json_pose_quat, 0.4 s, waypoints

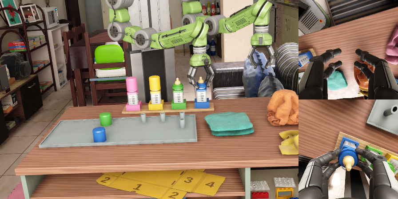R 454 67 118, 0 0 -100, -3 -100 0, 33, tips 19 -24 146, 18 24 146, -18 25 146, -18 -25 146. L 539 331 189, -1 0 -100, 62 79 0, 34, tips 18 25 146, 18 -25 146, -18 -24 146, -18 24 146. Base. Camera 2003 -631 594, -92 26 -30, 30 95 -8
{"right": {"position": [0.454, 0.067, 0.118], "rotation": [0.000, 1.000, -0.017, 0.002], "gripper": 0.033, "thumb": [0.019, -0.024, 0.146], "index": [0.018, 0.024, 0.146], "middle": [-0.018, 0.025, 0.146], "ring": [-0.018, -0.025, 0.146]}, "left": {"position": [0.539, 0.331, 0.189], "rotation": [0.002, -0.327, -0.945, 0.001], "gripper": 0.034, "thumb": [0.018, 0.025, 0.146], "index": [0.018, -0.025, 0.146], "middle": [-0.018, -0.024, 0.146], "ring": [-0.018, 0.024, 0.146]}, "base": [0.000, 0.000, 0.000]}

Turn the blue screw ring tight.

{"right": {"position": [0.453, 0.066, 0.108], "rotation": [0.001, 0.897, -0.443, 0.002], "gripper": 0.017, "thumb": [0.019, -0.005, 0.139], "index": [0.018, -0.002, 0.135], "middle": [-0.018, -0.001, 0.136], "ring": [-0.018, 0.002, 0.135]}, "left": {"rotation": [0.003, -0.327, -0.945, 0.000], "index": [0.018, -0.026, 0.146], "middle": [-0.018, -0.025, 0.146]}}
